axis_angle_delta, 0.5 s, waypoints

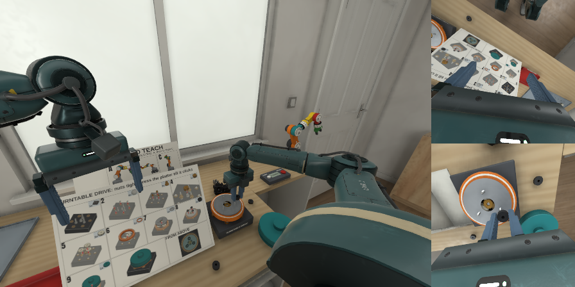R 409 -465 119, 0 0 -100, -25 -97 0, 24. L 412 -65 356, 0 0 -100, 0 100 0, 110. Base. Camera 98 -62 575, 68 -62 -40, -67 -74 0

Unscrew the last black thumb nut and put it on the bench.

right position: -3.9 -8.5 -0.5; rotation: 0.00 0.00 -1.00 46.4; gripper: 1.9
left position: 0.0 0.0 0.0
